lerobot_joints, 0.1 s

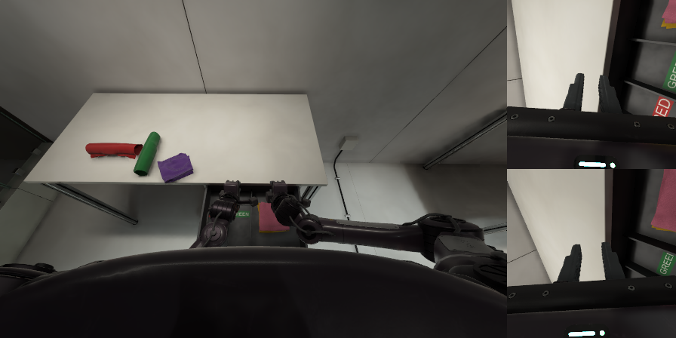R joints 30 43 -92 110 35 -54 -30, 443 -81 980, 73 13 -67, -68 0 -74, 27. L joints -17 14 -38 109 29 -39 -81, 444 66 981, 73 -12 -67, -67 0 -74, 19. Torso joints 945. Base. Head 0 58. Camera 123 0 1641, 53 0 -85, 0 -100 0
{"right_j1.pos": 29.7, "right_j2.pos": 43.5, "right_j3.pos": -92.2, "right_j4.pos": 109.8, "right_j5.pos": 34.7, "right_j6.pos": -54.1, "right_j7.pos": -30.4, "right_grip.pos": 24, "left_j1.pos": -17.2, "left_j2.pos": 14.5, "left_j3.pos": -37.7, "left_j4.pos": 109.1, "left_j5.pos": 28.7, "left_j6.pos": -39.2, "left_j7.pos": -80.9, "left_grip.pos": 18, "t1.pos": 944.9, "forward.pos": 0.0, "left.pos": 0.0, "turn_left.pos": 0.0, "pan.pos": 0.0, "tilt.pos": 58.1}

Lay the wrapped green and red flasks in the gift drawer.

{"right_j1.pos": 30.5, "right_j2.pos": 41.5, "right_j3.pos": -92.6, "right_j4.pos": 107.8, "right_j5.pos": 36.7, "right_j6.pos": -53.5, "right_j7.pos": -31.7, "right_grip.pos": 24, "left_j1.pos": -17.0, "left_j2.pos": 15.9, "left_j3.pos": -35.8, "left_j4.pos": 108.8, "left_j5.pos": 26.1, "left_j6.pos": -37.2, "left_j7.pos": -78.8, "left_grip.pos": 18, "t1.pos": 944.9, "forward.pos": -0.2, "left.pos": 0.1, "turn_left.pos": 0.0, "pan.pos": 0.0, "tilt.pos": 58.0}
